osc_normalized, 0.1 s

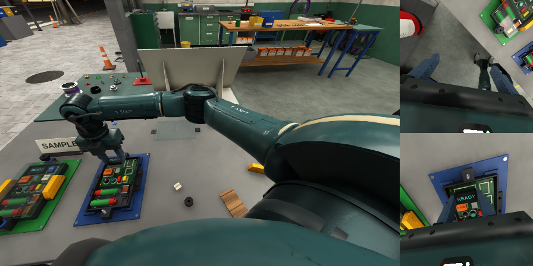R 518 6 56, -1 0 -100, -50 -86 1, 45. L 421 416 237, 0 0 -100, 0 -100 0, 110. Base. Head -37 44. Camera 95 -49 478, 58 -43 -69, -60 -80 0

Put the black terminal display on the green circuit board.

[0.002, 0.002, -0.017, 0.000, 0.000, 0.000, 0.36, 0.000, 0.000, 0.000, 0.000, 0.000, 0.000, -1.00, 0.000, 0.000, 0.000, 0.000, 0.000]
